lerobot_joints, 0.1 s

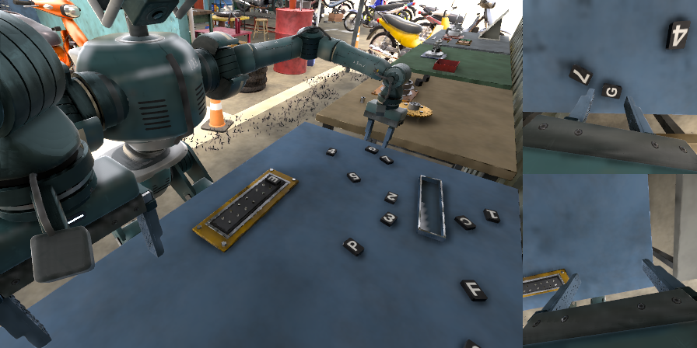R joints 123 64 -102 102 -72 104 -141, 417 -330 212, 0 1 -100, 0 -100 -1, 110. L joints 113 68 -123 77 -80 81 -95, 472 499 44, -1 1 -100, -98 19 1, 54. Torso joints 262. Base. Camera 635 -359 468, -48 65 -59, 79 61 3
{"right_j1.pos": 123.2, "right_j2.pos": 63.9, "right_j3.pos": -101.6, "right_j4.pos": 102.4, "right_j5.pos": -71.6, "right_j6.pos": 104.4, "right_j7.pos": -140.7, "right_grip.pos": 100, "left_j1.pos": 112.6, "left_j2.pos": 67.9, "left_j3.pos": -122.8, "left_j4.pos": 77.3, "left_j5.pos": -79.5, "left_j6.pos": 80.9, "left_j7.pos": -94.9, "left_grip.pos": 49, "t1.pos": 261.6, "forward.pos": 0.0, "left.pos": 0.0, "turn_left.pos": 0.0}

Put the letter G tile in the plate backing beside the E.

{"right_j1.pos": 123.2, "right_j2.pos": 63.9, "right_j3.pos": -101.6, "right_j4.pos": 102.3, "right_j5.pos": -71.7, "right_j6.pos": 104.4, "right_j7.pos": -140.7, "right_grip.pos": 100, "left_j1.pos": 111.1, "left_j2.pos": 68.1, "left_j3.pos": -123.1, "left_j4.pos": 77.8, "left_j5.pos": -80.3, "left_j6.pos": 79.1, "left_j7.pos": -93.4, "left_grip.pos": 49, "t1.pos": 261.6, "forward.pos": -0.2, "left.pos": 0.0, "turn_left.pos": 0.0}
